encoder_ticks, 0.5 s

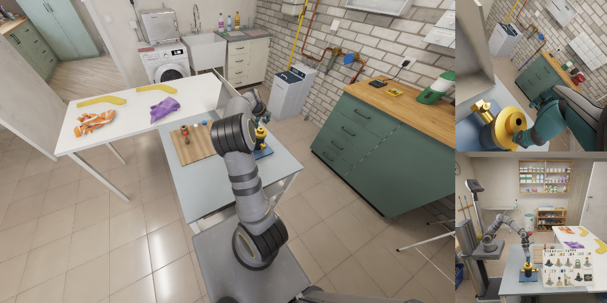R joints -9 35 -48 88 -7 44 60, 484 -301 179, 0 -1 -100, 10 -99 1, 34, tips 12 7 104, 13 70 105, 6 37 60. Torso joints 577. Base. Head -26 50. Camera 9 125 695, 58 -28 -77, -44 -90 0
1947,2449,1503,3047,1969,2553,2734,34,12,7,104,13,70,105,6,37,60,577,0,0,2048,1752,2616

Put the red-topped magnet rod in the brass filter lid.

1947,2444,1502,3041,1967,2563,2730,41,13,1,105,15,79,106,4,41,81,577,0,0,2048,1753,2616
